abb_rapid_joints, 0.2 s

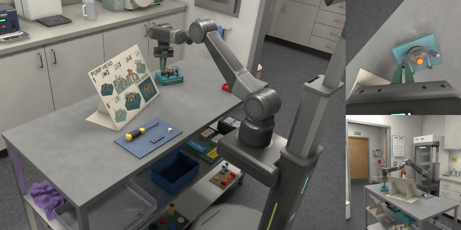R joints 2 68 31 0 81 -150, 787 -91 97, 0 0 -100, -53 -85 0, 8. Torso joints 522. Base. Camera -496 1096 901, 59 -60 -54, -68 -73 6
MoveAbsJ [2.0,68.1,31.3,0.1,80.5,-149.9], vmax, fine, tool0;
g_MoveTo 7.7;
Set_torso [522.3];
Set_base [0.0,0.0,0.0];

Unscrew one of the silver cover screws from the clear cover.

MoveAbsJ [2.1,68.2,31.2,0.1,80.6,-149.9], vmax, fine, tool0;
g_MoveTo 22.7;
Set_base [0.1,0.0,0.0];
